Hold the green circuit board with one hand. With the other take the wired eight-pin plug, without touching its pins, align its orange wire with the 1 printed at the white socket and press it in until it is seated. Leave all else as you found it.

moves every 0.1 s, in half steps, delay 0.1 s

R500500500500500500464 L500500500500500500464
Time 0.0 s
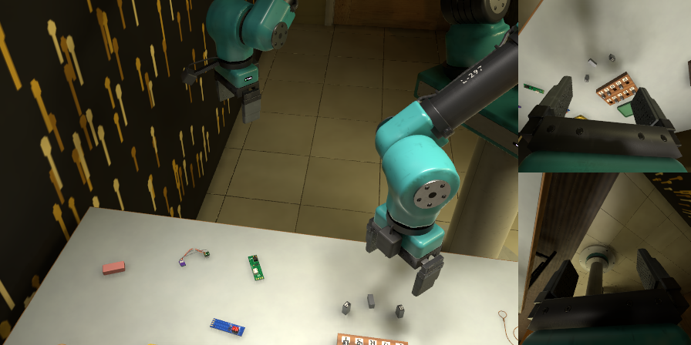C541 R485656481500600500446500584094 L552668380500600500554500416094

R499502496500498500500 L498500501502496499500
R501504487498494501500 L498502501502490496500
R503510476498488504500 L498504504507478493500
R503516462494484506500 L496506505512466489500
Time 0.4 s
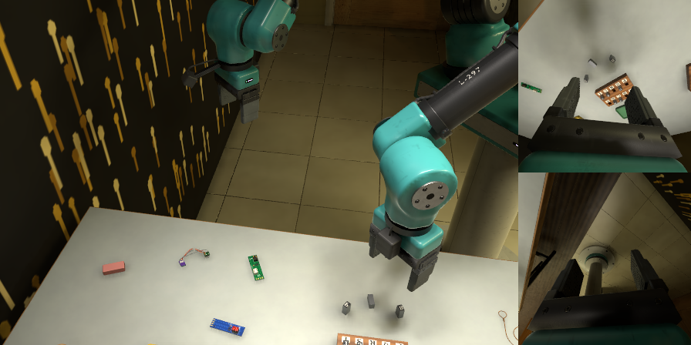C541 R485657478499600500442500581068 L552669381503600503561500421064

R504522449493478507500 L494510506516456484500
R507524438493472507500 L492510510521448484500
R506526433491470508500 L491510511523444484500
R507528435491470508500 L491508511524444486500
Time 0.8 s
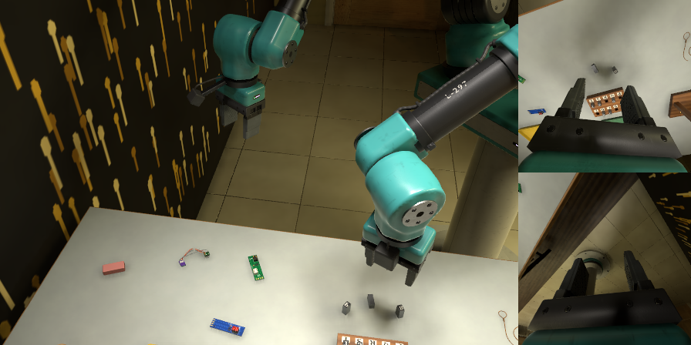C541 R486663465494600493427500569058 L550671383510597520586501450058

R507526435491470508500 L489510509525444491500
R508526432490470507500 L488510511526442492500
R506526433490472507500 L486508512528442496500
R509526434488472508500 L485508510528444498500
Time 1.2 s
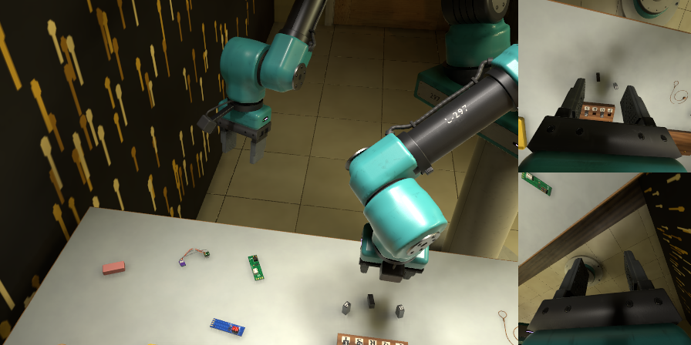C541 R487668451491598485414500551058 L548673385503591542600501491058

R509526434487470506500 L486508507528444503500
R507526435489470505500 L483506507528444506500
R508528432488470503500 L482506505527442508500
R509526431488470503500 L483506507527442511500
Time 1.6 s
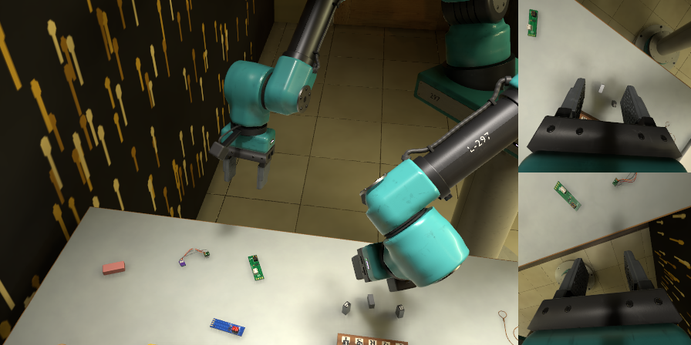C541 R489674437492596474405500530058 L544674387479580556594501533058

R509526431488470503500 L483508504526442514500
R510526436489472502500 L482508502523444516500
R508526437488472501500 L482506502521444517500
R509526434487470502500 L483504499519442521500
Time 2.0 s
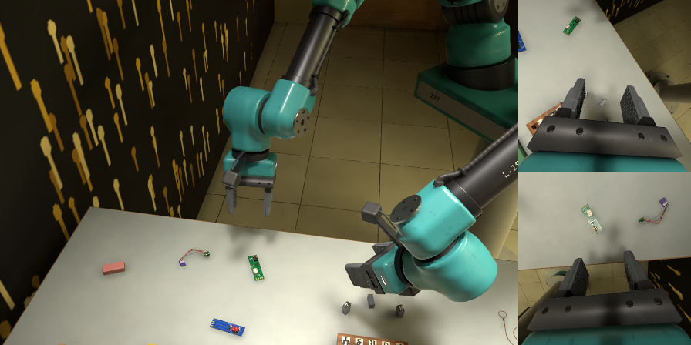C541 R491680422498594465400501508058 L540676388447566553571501570058

R510526436487470502500 L483506499516444523500
R512524439490472499500 L484506498513448523500
R508520444490476499500 L487504499510452522500
R507520450489478498500 L491504497509456521500
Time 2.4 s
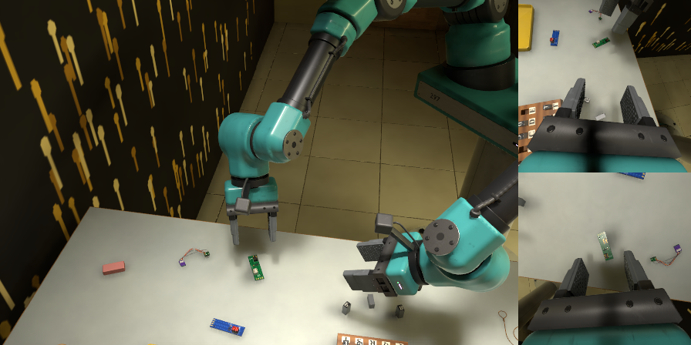C541 R493685408506591458401500487058 L536677388420550532538501592058

R507518457492480498500 L492506496507462517500
R506514469494486499500 L494504499503472512500
R504508481496492501500 L499502498501482509500
L500502500501492504500
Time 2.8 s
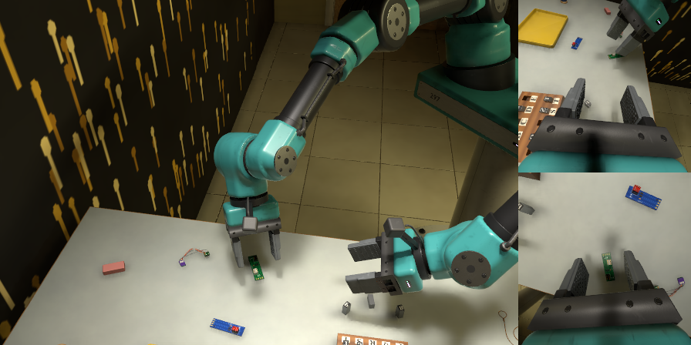C541 R494688401511588455403500476058 L534677387410541515516500599058

L500502500
hold
hold
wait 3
R498506501500500500474
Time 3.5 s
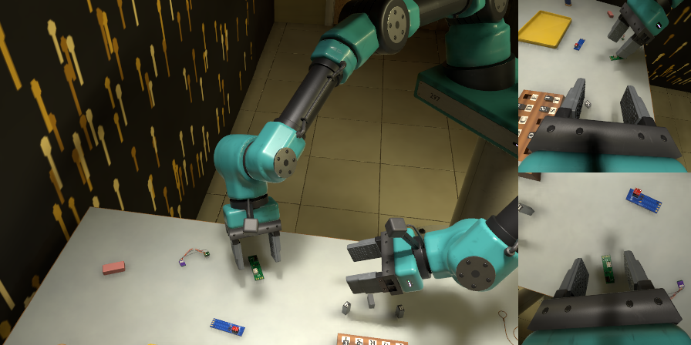C541 R494688401511588454403500476058 L534677387410541514516500599058

R498512501
R498522504
R499528506
R501526504499498498500
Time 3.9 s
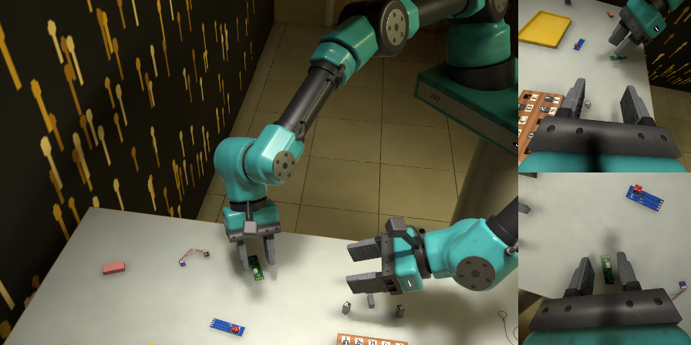C541 R494691402511588454403500476032 L534677387410541514516500599058

R501516502
R498510501500500500500
hold
hold
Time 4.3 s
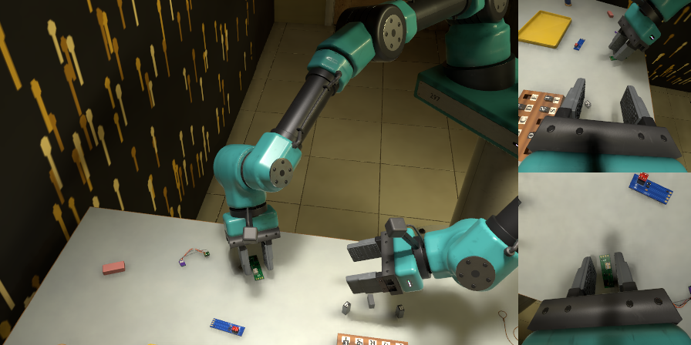C541 R494695402512588454403500475032 L534677387410541514516500599058

R500498500
hold
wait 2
R500502500500500500496
R502506499
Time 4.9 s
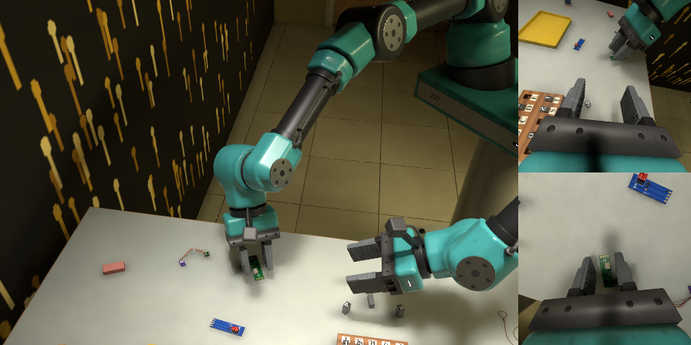C541 R494695402512588454403500475032 L534677387410541514516500599058

R502510499
R502508499
R500506500
R500506500
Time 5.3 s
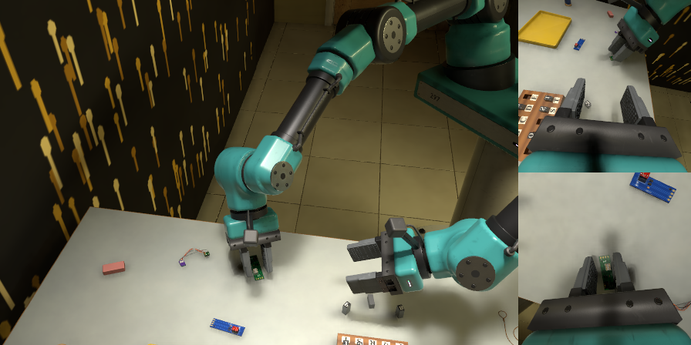C541 R494696402512588454403500475028 L534677387410541514516500599058

R500506500
R500506500
R500506500
R500506500
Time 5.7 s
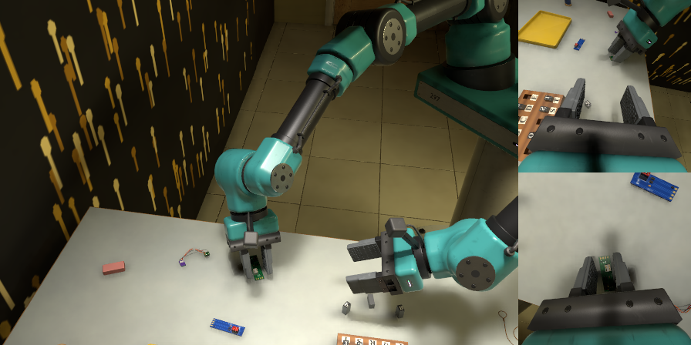C541 R494697402512588454403500475028 L535677387410541514516500599058

R500500500
hold
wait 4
R500500500500500500472
hold
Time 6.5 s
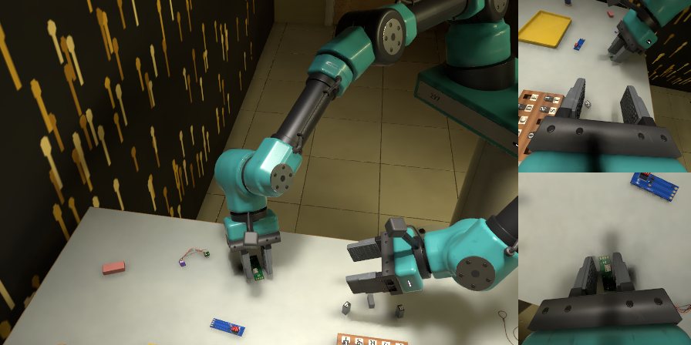C541 R494697402512588454403500475023 L534677387410541514516500599058

hold
hold
hold
hold
R500496500501504502500
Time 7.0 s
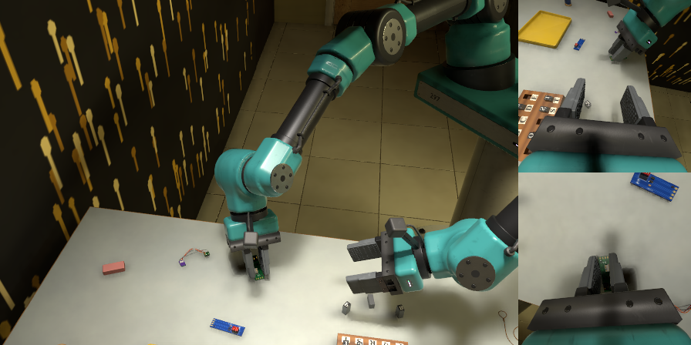C541 R494697402512588454403500475017 L534677387410541514516500599058

R499490498500508500500
R499486498500518500500
R499488498500530500500
R500490500500544500500
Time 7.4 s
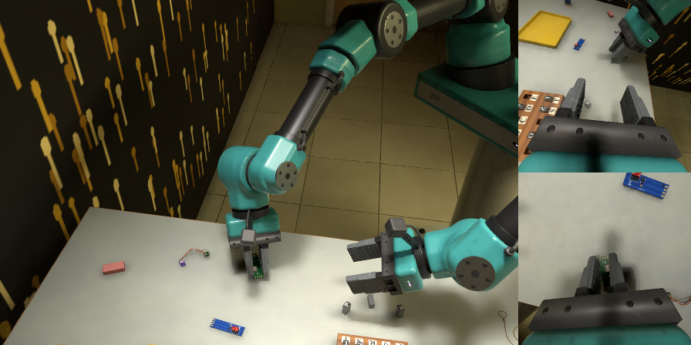C541 R494695402505588453401500489017 L535677387410541514516500599058

R498496501500554500500
R497498502500554500500
R498500501500548500500
R498498501500546500500
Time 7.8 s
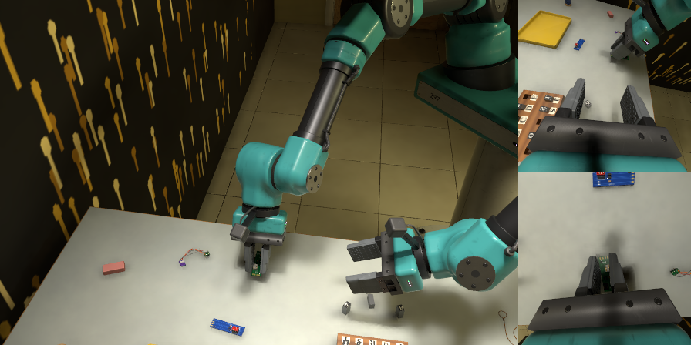C541 R493694402487588455404500527017 L534677387410541514516500599058

R498500501500544500500
R498502501500544500500
R498500501500542500500
R498498501499542498500
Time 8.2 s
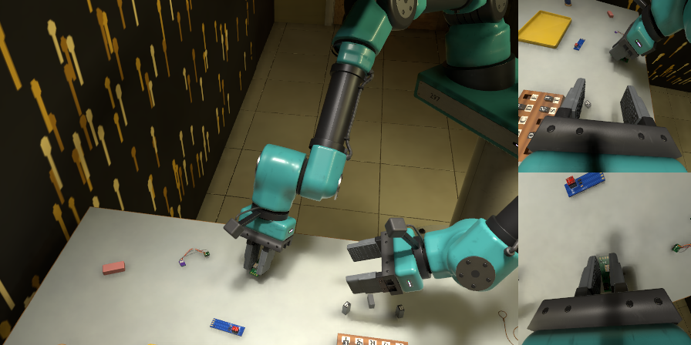C541 R493694402473588462417500556017 L535677387410541514516500599058

R499500503499544498500
R501500502500548500500
R499500503500556500500
R501502504500562500500
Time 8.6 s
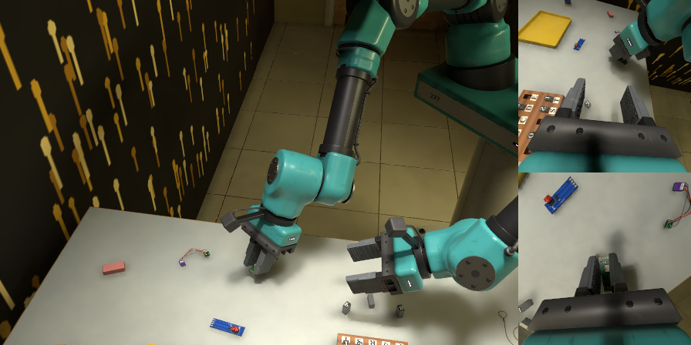C541 R493694403462589474443500582017 L535677387410541514516500599058

R502500506498564501500
R502500506500564500500
R502502506500562500500
R503504505500556500500
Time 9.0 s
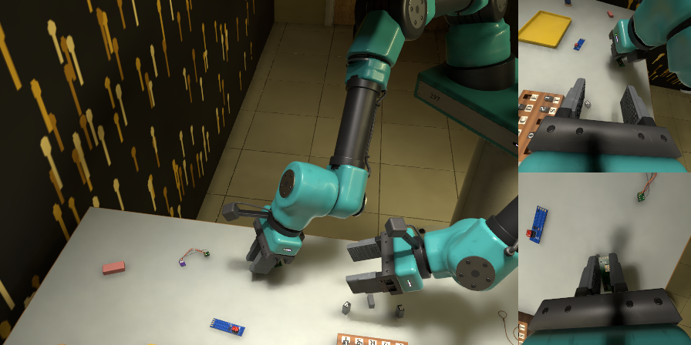C541 R493694404454588494488500599017 L534677387410541514516500599058

R503506505500546500500
R504508502500534500500
R503506501500520500500
R500506500502510499500
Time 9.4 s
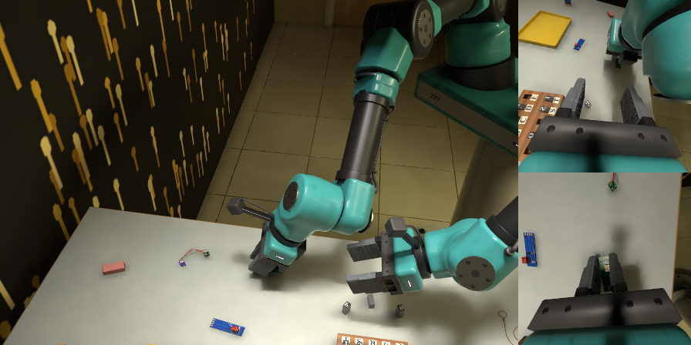C541 R494696405454588506514500599017 L534677387410541514516500599058

hold
hold
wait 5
R500502500
R500504500498500501500
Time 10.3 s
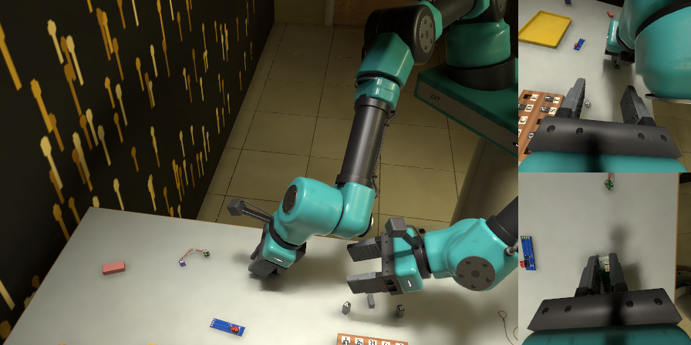C541 R494696405454589507516500599017 L534677387410541514516500599058

R500506500
R500506500
R500506500
R500504500499500503500
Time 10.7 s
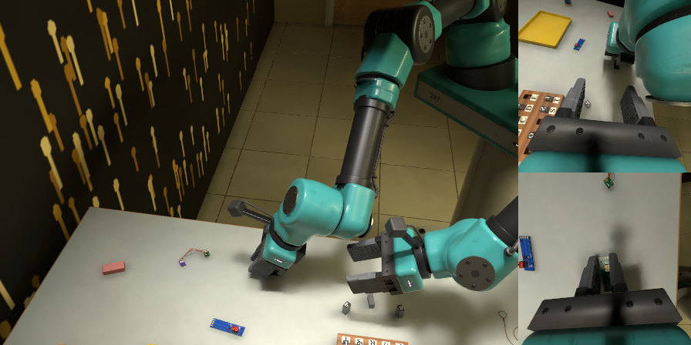C541 R494697405454588507516501599017 L534677387410541514516500599058

R500500500500500500500
hold
hold
hold
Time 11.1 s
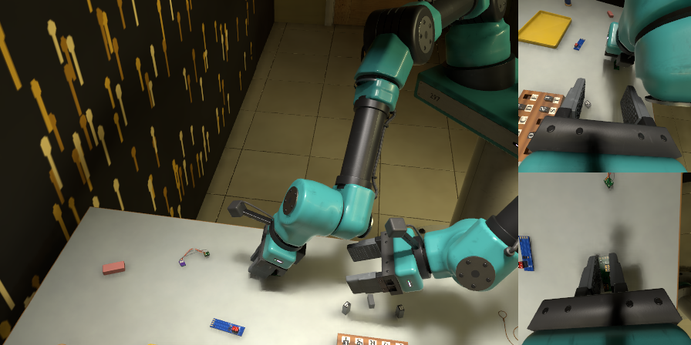C541 R494697405454588507516501599017 L534677387410541514516500599058

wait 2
R500500500499500503510
hold
R500500500500498500500
hold
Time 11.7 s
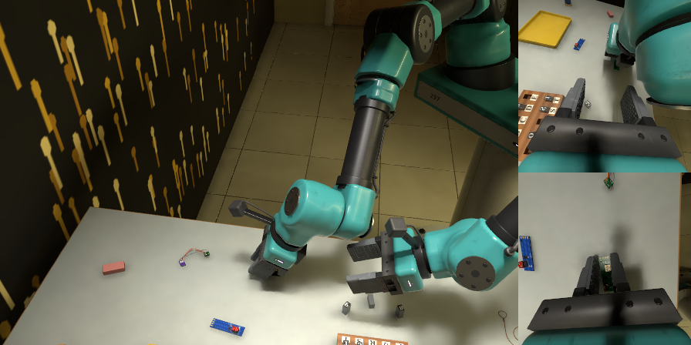C541 R494697405452588507516501599027 L535677387410541514516500599058

hold
R500498500
R500492500
R498482501500498500500
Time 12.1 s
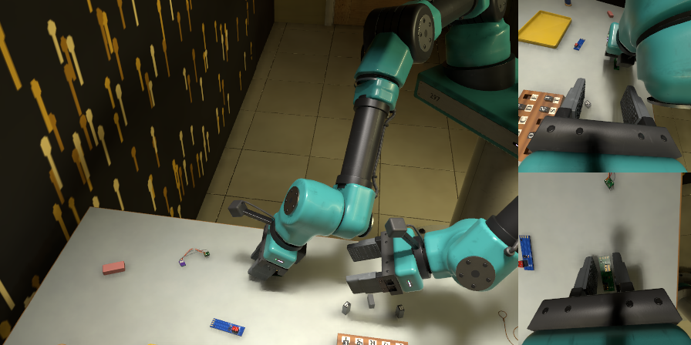C541 R494696405453588506515501599027 L534677387410541514516500599058

R497474502500494500500
R492470506501482502500
R487474509503468501523
R477482513503454501500 L497502502
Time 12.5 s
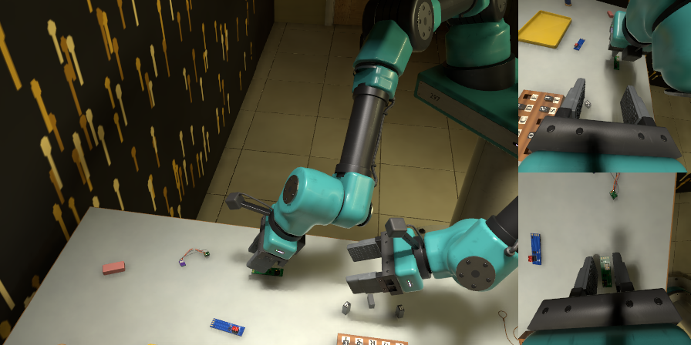C541 R492691406452588501501500600030 L534677387410541514516500599058

R476492514504442502500 L491502504500500500492
R472498516504436502500 L481504511
R472500516504434502500 L469508516
R472500519502434503500 L459512522
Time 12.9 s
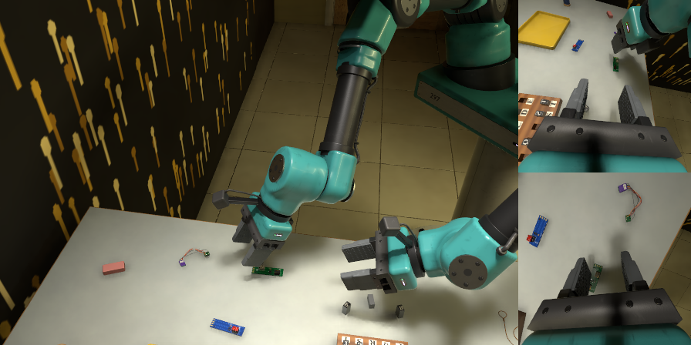C541 R486690409455587482456496590050 L530679389410541514516500599050

R474500519502436503500 L455514523
R478500514502446503500 L460512519
R482500512502452503500 L466510518
R483498511499456503500 L469508516
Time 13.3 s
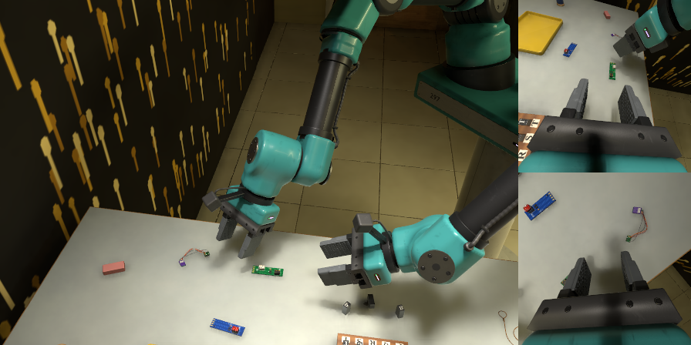C541 R482690413464587466423493564050 L522681394410541514516500599050

R484500513499460503500 L469508516
R486502512502462503500 L472508516
R488500511502464503500 L473508513
R488500511501462502500 L471508514
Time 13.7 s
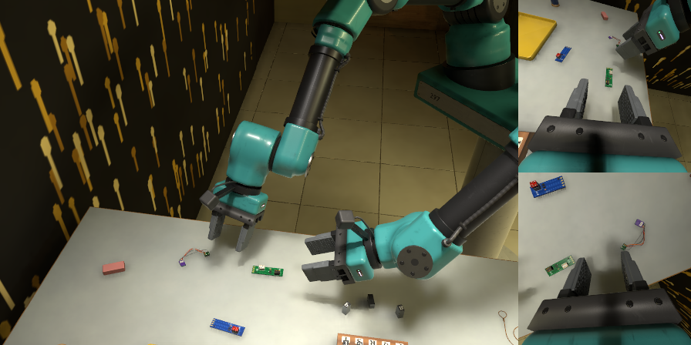C541 R479690415474586457408492539050 L516683397410541514516500599050

R486500512501460502500 L471508517
R486500512501460504500 L469508516
R486502512501458504500 L469510516
R486502514499454503500 L468510517
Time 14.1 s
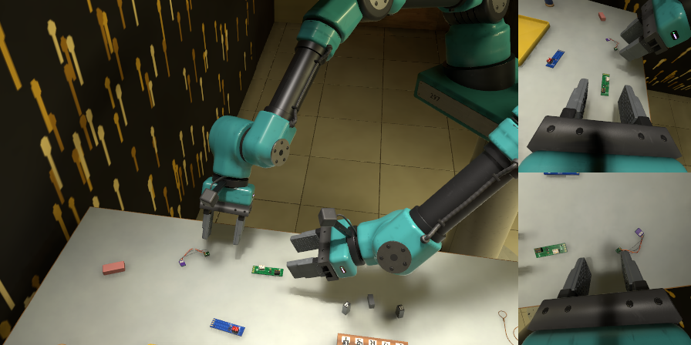C541 R476690418486586451401489510050 L509685401410541514516500599050

R486500514499454503500 L466510518
R488498511499466503500 L474508512
R494500506500478500500 L484504508
R498500504500490500500
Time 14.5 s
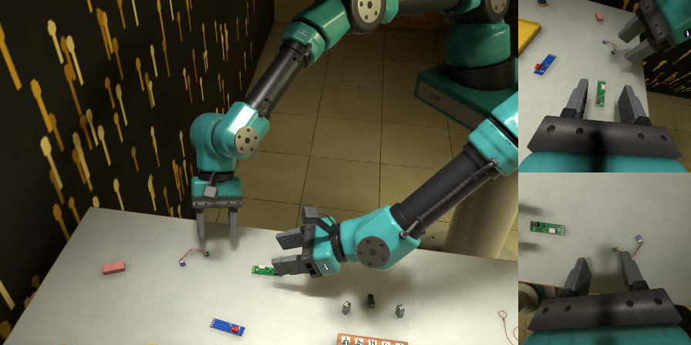C541 R473690420498585448402488484050 L503686403410541514516500599050

hold
hold
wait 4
L500508500500500500482
L500518500
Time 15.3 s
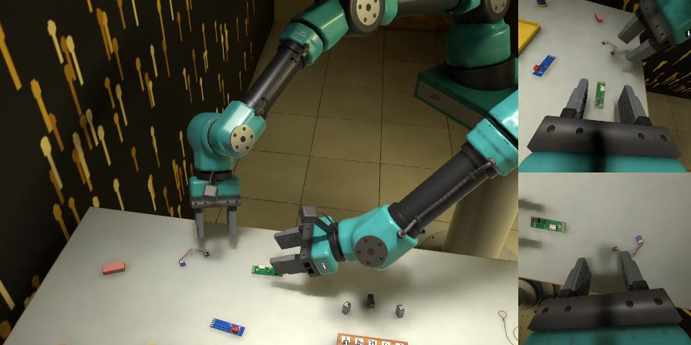C541 R473690420499585448402488483050 L503687404410541514516500599045

L500532500500498500500
L502538499500496500500
L502534499500496500500
L502524499
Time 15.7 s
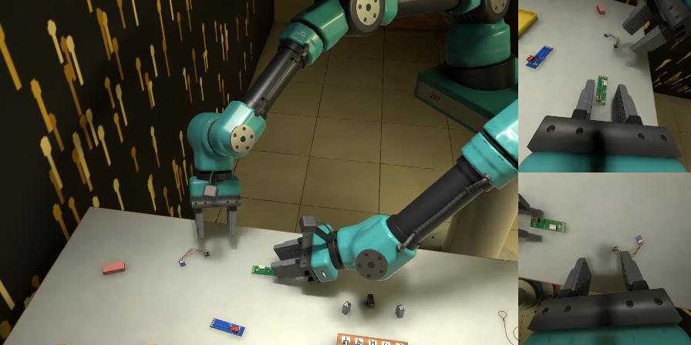C541 R473690420499585448402488483050 L503694404410541512514500599032

L502512499
hold
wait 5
L500500500500500500496
L502500499500502500500
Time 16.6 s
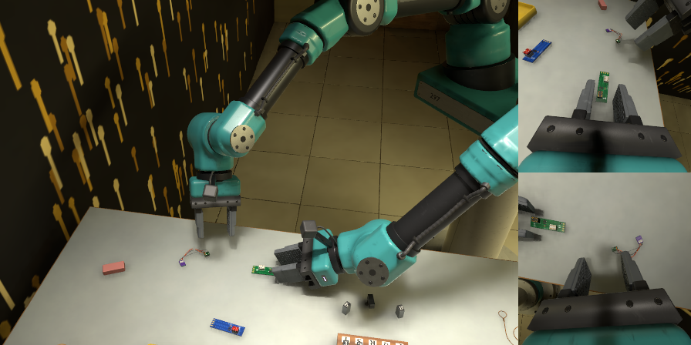C541 R473690420499585448402488483050 L504696403410541512513500599032

L502502496500504500500
hold
L500500500500500500500
hold
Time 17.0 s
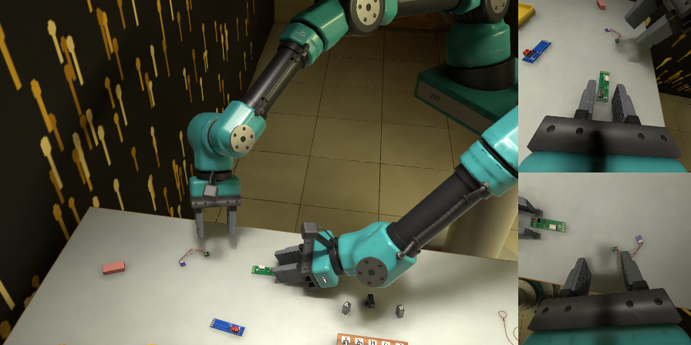C541 R473690420499585448402488483050 L504696403410541514515500599028

hold
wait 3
L502500499
L503500498500502500472
hold
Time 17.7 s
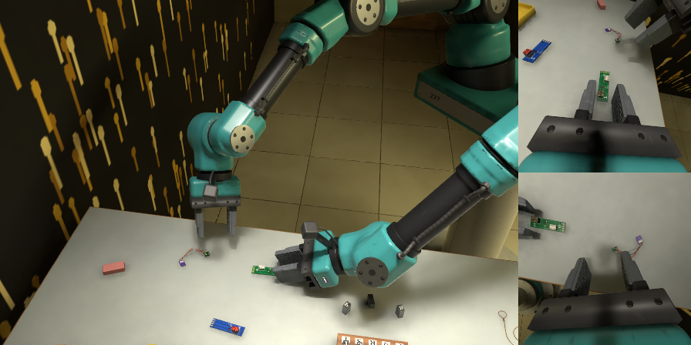C541 R473690420499585448402488483050 L504696403410541514515500599028

hold
hold
hold
hold
hold
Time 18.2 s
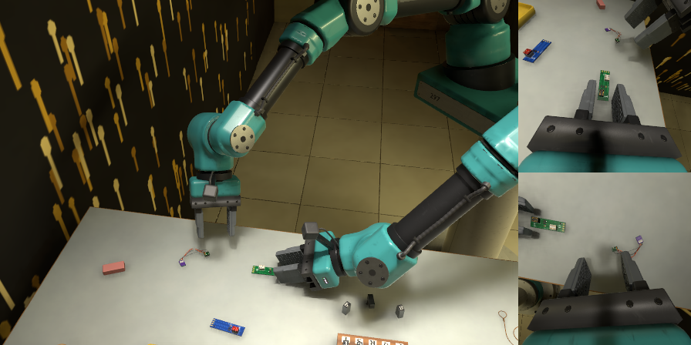C541 R473690420499585448402488483050 L504696403410541514516500599021

hold
hold
hold
R497500492500500500469
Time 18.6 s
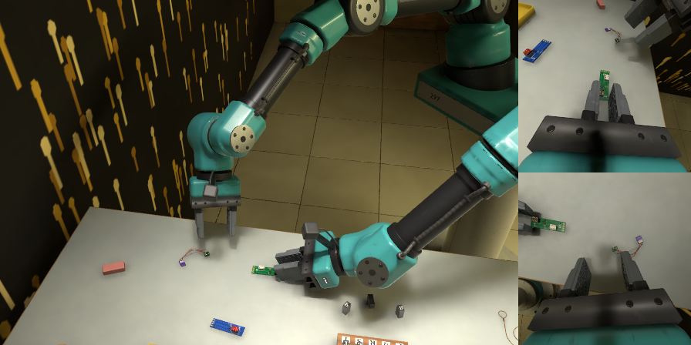C541 R473690420499585448402488483050 L504696403410541514516500599017

R493502483500502500500
R489504469502504499500
R483504461502506499500
R486510461
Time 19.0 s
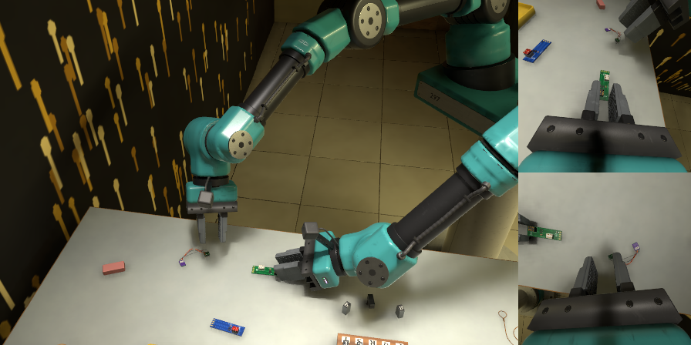C541 R471691414498586449402489486019 L504696403410541514516500599017

R490512471500502500500
R496518483
R498520494500502500500
R499516498
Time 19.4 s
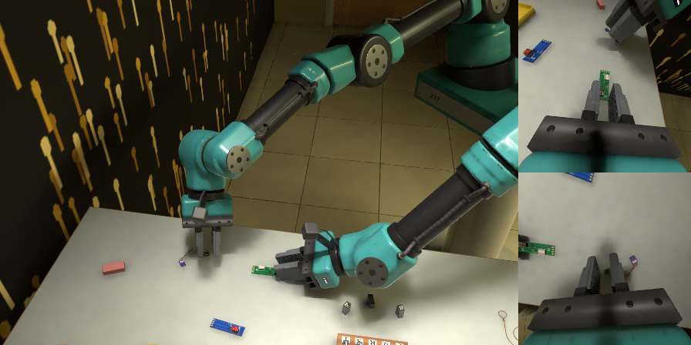C541 R469694411497586449401489487019 L504696403410541514516500599017

R499512498
hold
hold
R500498500
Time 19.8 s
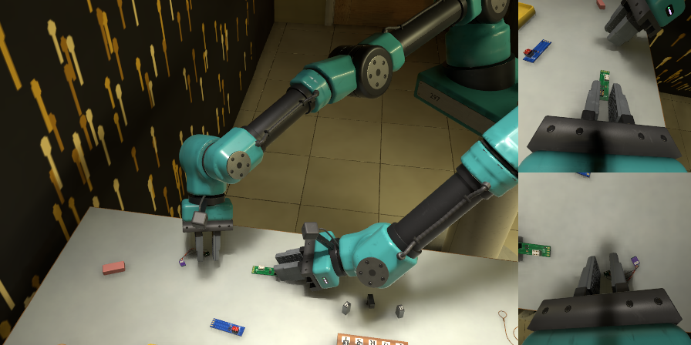C541 R469696410497586449401489487019 L504696403410541514516500599017

hold
hold
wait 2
R498500501
R499502503499500498481
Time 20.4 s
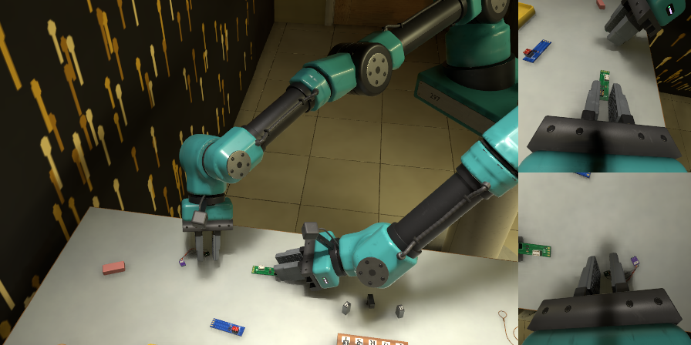C541 R469696410497586449401489487019 L504696403410541514516500599017

R499502503
hold
hold
hold
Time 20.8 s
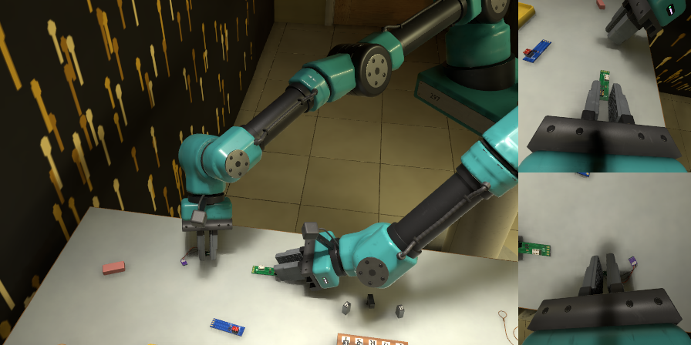C541 R469696411498586449401490487010 L504696403410541514516500599017

hold
hold
hold
R500496500
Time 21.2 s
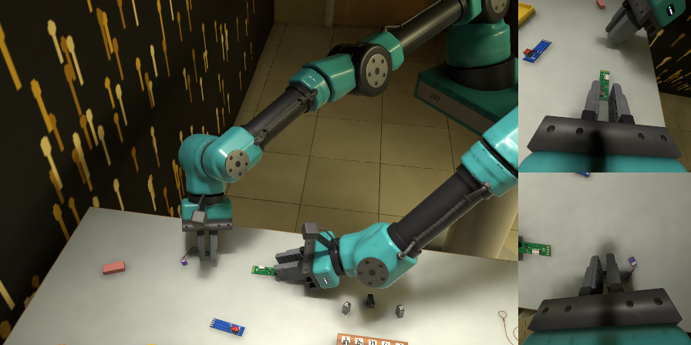C541 R469696411498586449401490487010 L504696403410541514516500599017

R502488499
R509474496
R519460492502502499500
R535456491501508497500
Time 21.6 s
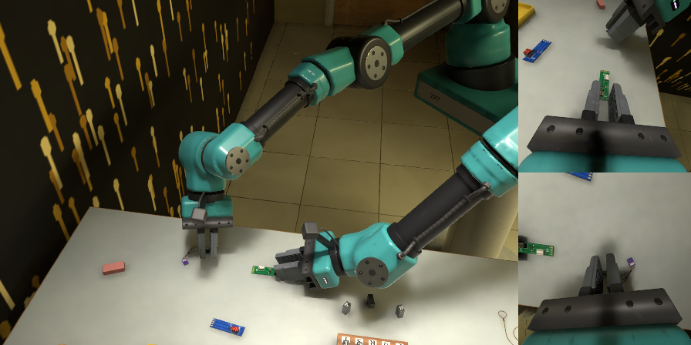C541 R470692410498586449401490487010 L504696403410541514516500599017

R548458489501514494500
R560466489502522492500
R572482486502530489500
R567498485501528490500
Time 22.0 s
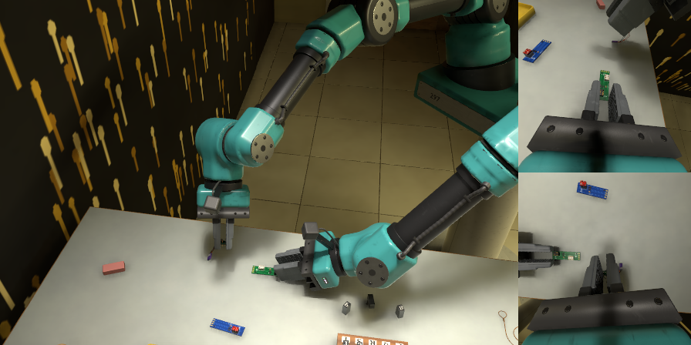C541 R482684408495586450400495501010 L504696403410541514516500599017

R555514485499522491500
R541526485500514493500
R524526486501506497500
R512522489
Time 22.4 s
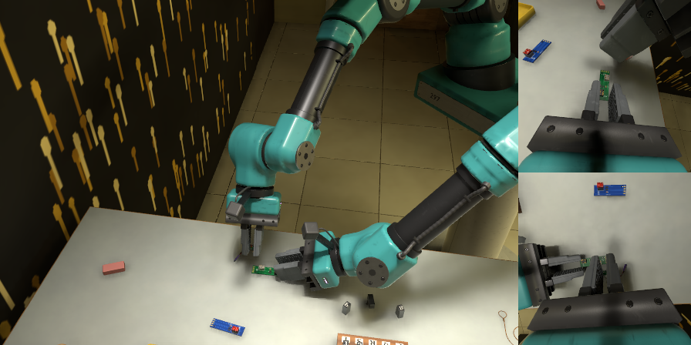C541 R493687404493587451401500515010 L504696403410541514516500599017

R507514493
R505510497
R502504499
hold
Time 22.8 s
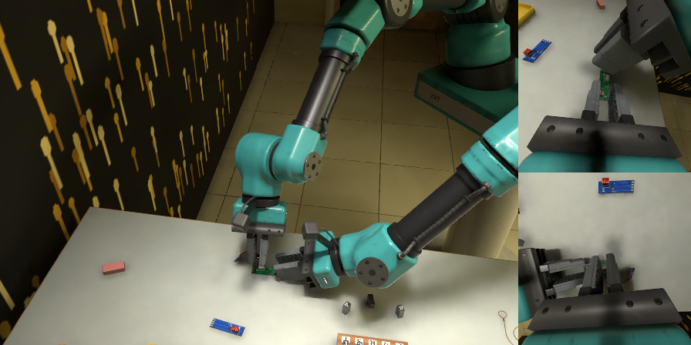C541 R494690403492587451401500516010 L504696403410541514516500599017

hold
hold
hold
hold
